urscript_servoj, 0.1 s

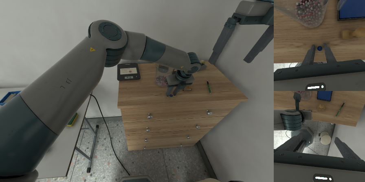R joints -16 132 31 110 -49 85 -145, 473 -377 306, 0 0 -100, 0 -100 0, 128. L joints 104 -21 -114 70 -81 68 94, 582 -252 15, 24 2 -97, 9 -100 0, 34. Torso joints 733. Camera 136 -9 510, 70 -5 -71, -7 -100 0
servoj([-0.2751, 2.3027, 0.5337, 1.9151, -0.8612, 1.4752, -2.5303]) # right
rq_move(0) # right
servoj([1.8179, -0.3650, -1.9903, 1.2252, -1.4178, 1.1931, 1.6470]) # left
rq_move(186) # left
set_torso([0.733])

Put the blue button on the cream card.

servoj([1.8151, -0.3666, -1.9914, 1.2208, -1.4174, 1.1939, 1.6441]) # left
rq_move(218) # left
